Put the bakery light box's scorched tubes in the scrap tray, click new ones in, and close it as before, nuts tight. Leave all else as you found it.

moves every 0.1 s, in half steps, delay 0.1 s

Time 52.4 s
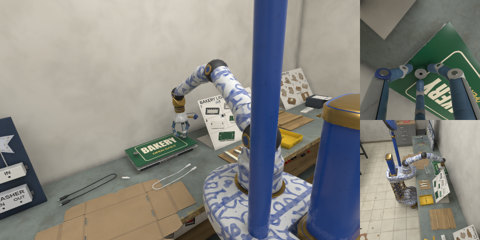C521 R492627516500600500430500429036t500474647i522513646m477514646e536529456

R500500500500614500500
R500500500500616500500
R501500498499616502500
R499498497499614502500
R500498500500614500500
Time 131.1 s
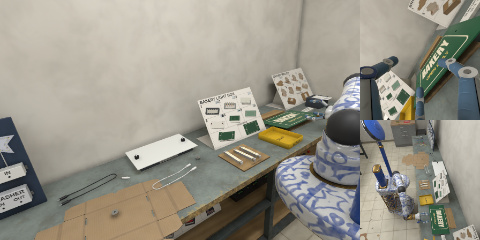C521 R695619542451509587502600490090t500441647i543525647m457525647e679556451

Rt500509500i490494500m510494500 B509526500
Rt500510500i490494500m510494500 B512535500
Rt500512500i491495500m509495500 B516544499
Rt500512500i496498500m504497500 B519551499
Rt500512500i496498500m503498500 B520556500
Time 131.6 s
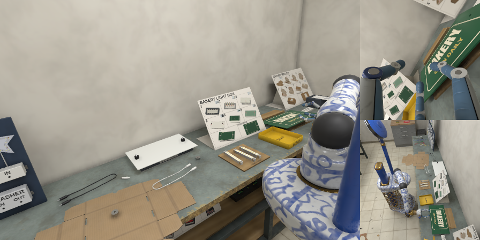C521 R682619539451509587502600491056t500456647i528516647m472516647e663556448

Rt500504499i494496498m506497498 B521560500
Rt500518493i475485487m525486487 B522562499
Rt500504500i500500501m500500501 B522561499
Ri507504503m493504503 B521558500
B519553500
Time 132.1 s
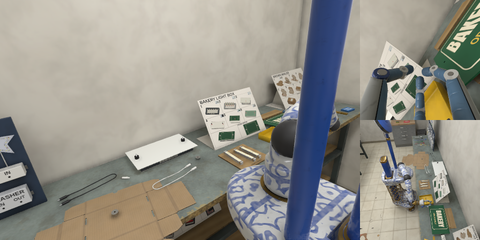C521 R645619532451509587502600491016t500477643i511506641m489506641e629556441

B517547499
B514539499
B510530500
B507519500
B503508500
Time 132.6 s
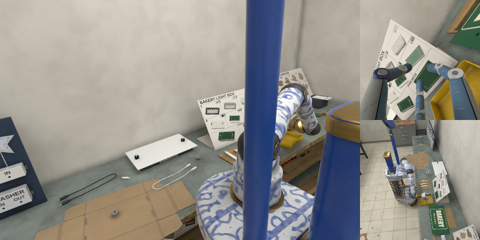C521 R620619527451509587502600491038t500472646i523513646m477513646e605556436

hold
hold
hold
hold
hold
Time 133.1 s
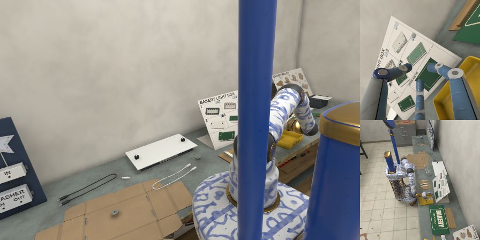C521 R618619526451509587502600491038t500472646i523513646m477513646e602556436

R464490490487498486500
R427480479474498473500
R402474471469496465500
R393472466470492463500
R385472464471488460500
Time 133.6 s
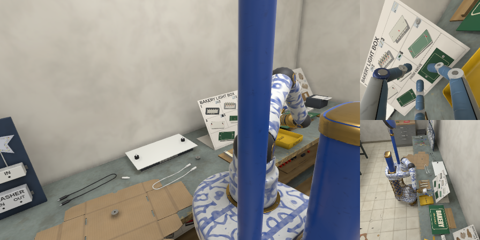C521 R606616523454530584518595476038t500472646i523513646m477513646e591537437

R379472463473486456500
R377472462476482456500e383406465
R377474462479476455500
R377476464480470453500
R378478465481466454500
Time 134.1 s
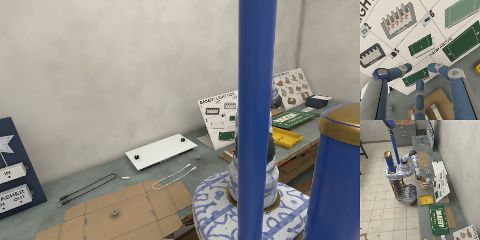C521 R574610512462564567557573463038t500472646i523513646m477513646e561509429

R377480467482462452500
R376484468482456452500
R375490475484450453500
R373498480485444456500
R373508492486438458500
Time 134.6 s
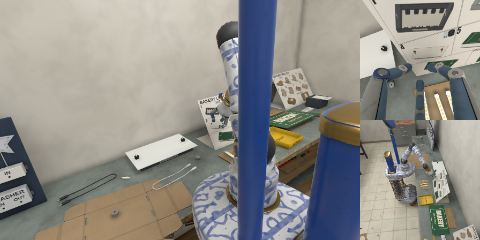C521 R544606503473585546590539480038t500472646i523513646m477513646e540498415

R376516504488434459500
R381528520486430463500
R386538535485424465500
R400546549485418469500
R412546555484412475500
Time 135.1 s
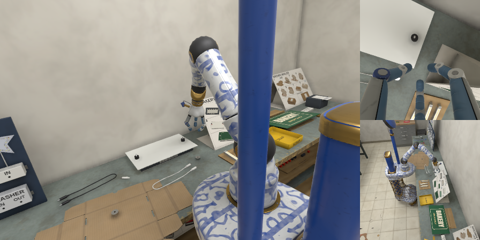C521 R511611503487597521592504538038t500472646i523513646m477513646e518509423

R432540552483408480500
R449532545485412485500
R473516526490444493500
R493504510
R499498502502498501500
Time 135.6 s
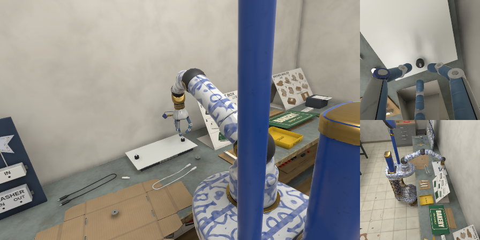C521 R492622516501600499534501594038t500472646i523513646m477513646e512534441

R500498500
hold
hold
hold
hold
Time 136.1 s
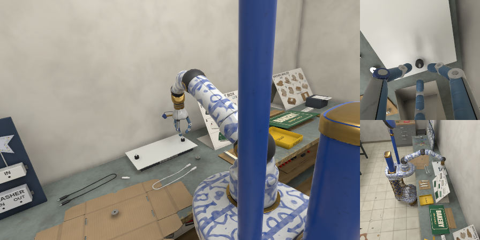C521 R491622516500600500533500594038t500472646i523513646m477513646e512534441

R499500502
hold
hold
hold
R498516499
R498534499
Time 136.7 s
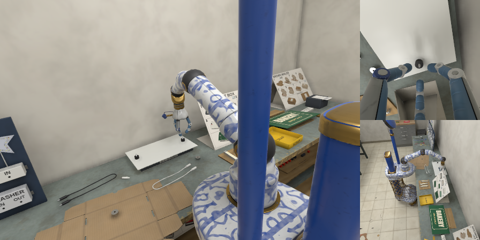C521 R491622516500600500533500594038t500472646i523513646m477513646e512534441

R500540500
R502536501
R500528500
R500522500
R500512500
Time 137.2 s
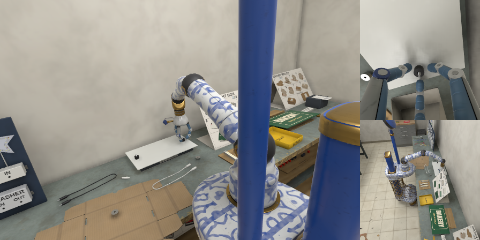C521 R491631516500600500533500594038t500472646i523513646m477513646e511538443

hold
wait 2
Rt500504500i496498500m503498500
hold
Rt500504500m504498500
Rt500504500i496498500m504498500
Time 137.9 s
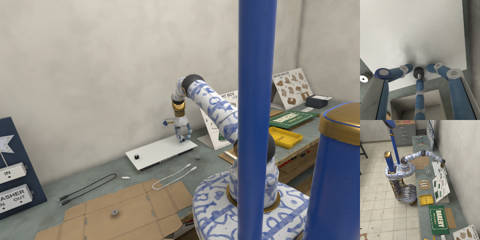C521 R491633516500600500533500594033t500475646i521512646m479512646e511539443

Rt500504500
Rt500504500i496498500m504498500
Rt500504500i496498500m504498500
Rt500504500i496498500m504498500
Rt500499500i496498500m499500500
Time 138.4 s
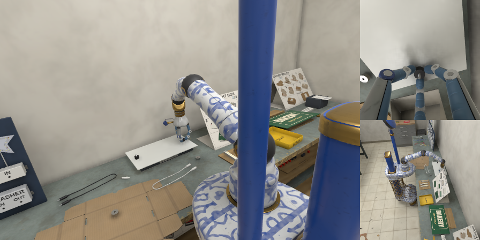C521 R491633516500600500533500594021t500481646i516509646m484510646e511539443

Rt500502499i497498499m503498499
Rt500506497i494496496m507495496
Rt500507497i494496496m509495496
R500490500
R501472498i494497497
R501460498
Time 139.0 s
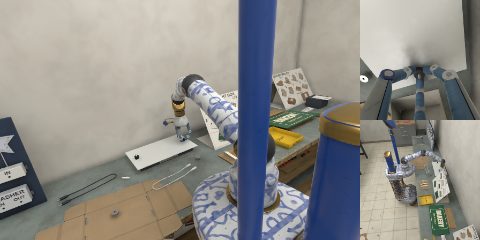C521 R491632516500600500533500594018t500482646i514508646m485509646e511539443

R504456497500504500500
R513458489500508500500
R528460472500514500500e502450471
R549474456500518500500i493497497m508495496
R567496438500518500500t500507497i492496496m509494495
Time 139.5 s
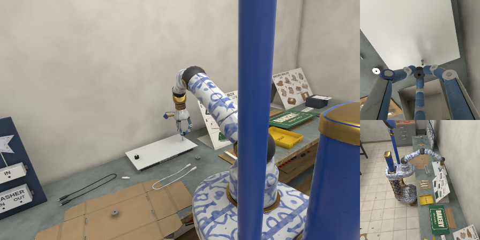C521 R493622514500600500537500593018t500482646i514508646m485509646e512529438

R580518430498518499500t500508497i491496496m510493495
R582538426498518499500
R574554433498518499500
R564562443498518499500
R549562458498518499500
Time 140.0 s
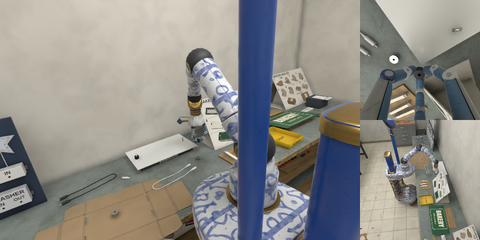C521 R515628495500600501554500584018t500483646i514508646m485509646e518515429

R530556473498516499500
R516546486500512500500
R506536497500506500500
R501524498500504500500
R500510500
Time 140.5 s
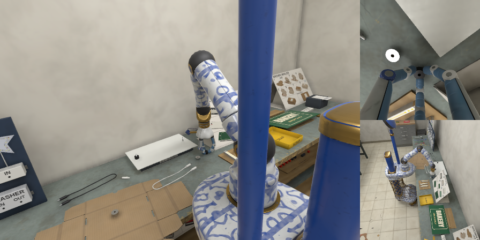C521 R523642488500600500565500576018t500483646i514508646m485509646e519518433

hold
hold
R500504500500498500500t500504499i495498498m506497498
Rt500501500i500500501m501500500
Rt500499500i501500500m499500500
Rt500498500i501501500m499501500
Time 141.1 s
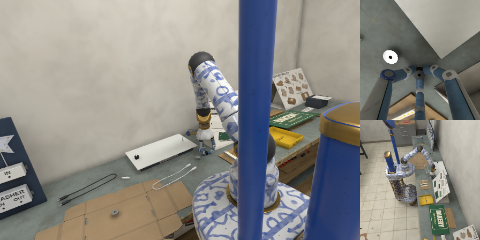C521 R523643488500600501565500576019t500482646i515508647m484509646e519519434

Rt500497500i502501499m498501500
R498498499t500497500i502502500m497502500
R498480499t500491500i508505500m492504500
R495458497500498500500t500492500m493504500
R478444495500492500500t500495500m496502500
R454442493498488499500
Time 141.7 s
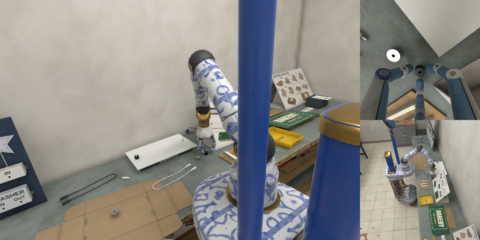C521 R522640488500600500565500576032t500475646i520512646m479512646e519516431

R426446490498486499500
R401452486500484500500
R386460485500484500500
R380470484500486500500
R377480484500488500500
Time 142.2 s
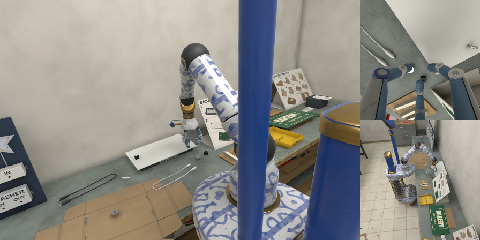C521 R500624485500600500553500585038t500472646i523514646m477513646e512511421

R374486485500488500500
R373490487500488500500
R374494490499490502500
R374498490499490502500
R374500490501490503500
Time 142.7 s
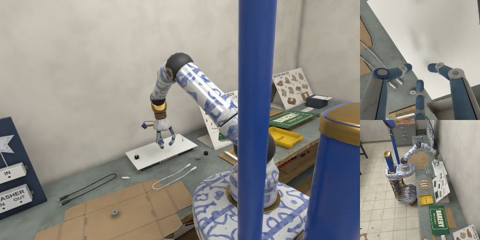C521 R469621481501600500544499590038t500472646i523514646m477513646e498518418

R378502492501492503500
R387504495502492501500
R404506497502492501500
R424506498501494503500
R457502500501496503500
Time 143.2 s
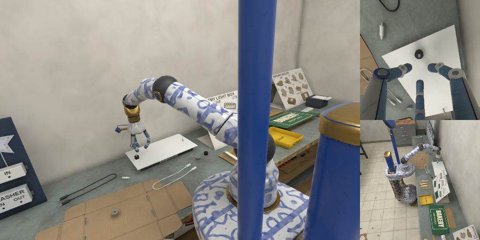C521 R434621479501600500536499593038t500472646i523514646m477513646e485536420

hold
hold
R502500501
hold
hold
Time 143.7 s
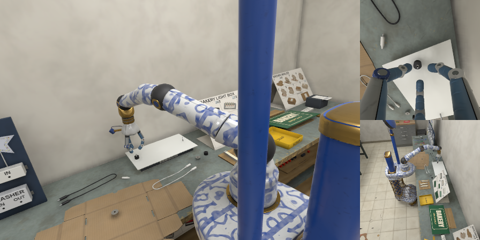C521 R428622479500600501534499594038t500472646i523514646m477513646e484541421

hold
R504516497
R506534494
R506540494
R502536496
R501530498
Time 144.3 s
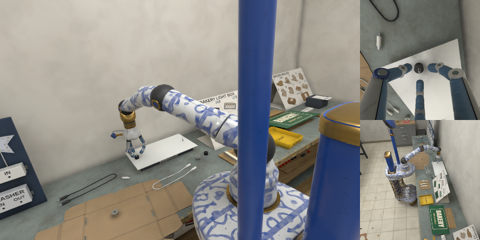C521 R429628478500600501534499594038t500472646i523514646m477513646e483542420

R500524500
R500512500
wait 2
Rt500502500i498499500m502499500
Rt500504500i497498500m503498500
Ri497498500m503498500
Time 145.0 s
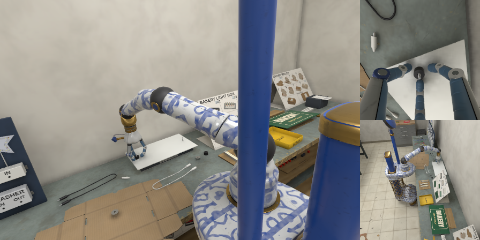C521 R429633478500600501534499594038t500473646i523514646m477513646e482544421

Rt500504500i497498500m503498500
Rt500504500i497498500m503498500
Rt500504500i497498500m503498500
Rt500504500i496498500m504498500
Rt500504500i496498500
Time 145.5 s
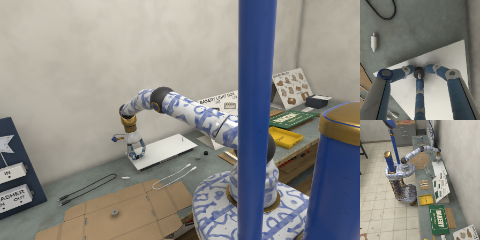C521 R429633478500600501534499594026t500479646i519511646m482510646e482544421

Rt500504500i496498500m504498500
Rt500499500i496498500m499500500
Rt500501499i498499499m502499499
Rt500505498i495497497m506496497
Rt500507497i494496496m509496496
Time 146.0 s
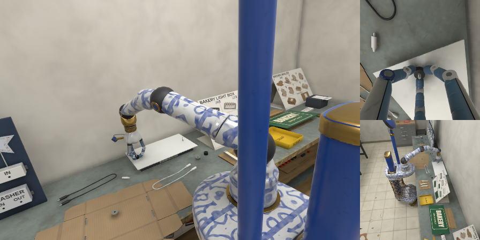C521 R429633478500600501534499594021t500481646i515509647m483509647e482544421

Rt500506498
R500498500
R500484500
R502470501m507495497
R503464499
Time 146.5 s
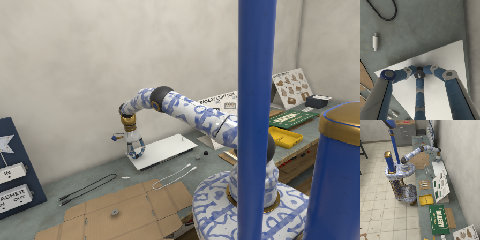C521 R429631478500600501534499594018t500483646i514508646m484509646e483543421

R501464498
R500464500
R500466500
R502480501
hold
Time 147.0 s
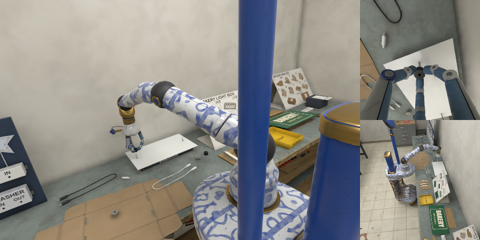C521 R429621477500600501534499594018t500483646i514508646m484509646e484539420

Rt500506497i493497497m508495496
hold
Rm508494496
B498503500
Rt500506497m509494495 B494506500
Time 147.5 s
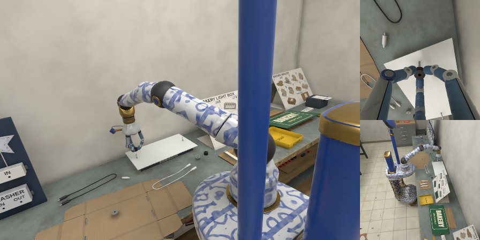C521 R429621478500600501534499594018t500483646i514508646m484509646e484539420

Ri492496496 B489510500
Rt500507497 B485514500
B481517499
Rm510494495 B477521500
R501498498 B474524500
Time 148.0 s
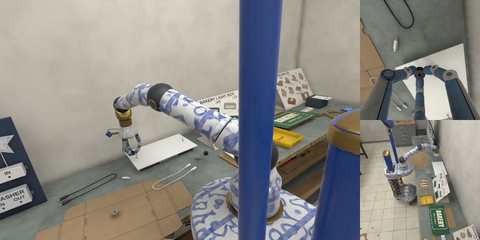C521 R427621467500600501534499594018t500483646i514508645m484509646e482539411

B471526499
B469528499
B467530500
B466531500
B465532499
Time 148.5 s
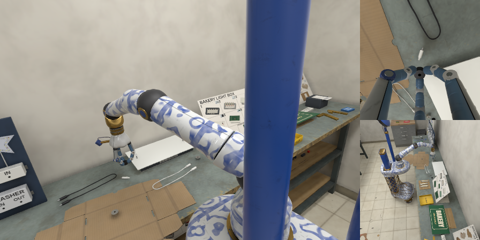C521 R423621445500600501534499594018t500483646i514508645m484509646e478539389

B466532499
B467531500
B468529500
B470527499
B472525499
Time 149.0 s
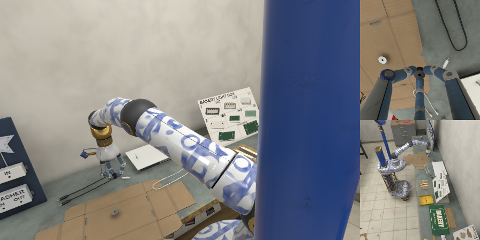C521 R418621423500600501535499594018t500483646i514508645m484509646e473539365

B475522500
B479519500
B483516500
B488512500
Rm511493494 B492507500
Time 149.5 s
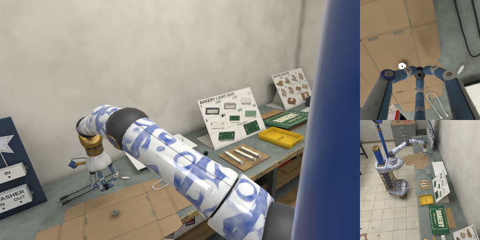C521 R415621406500600501535499594018t500483646i514508645m484509646e470539348

B496504500
B499505500
B499512500
B499522500
B498530500
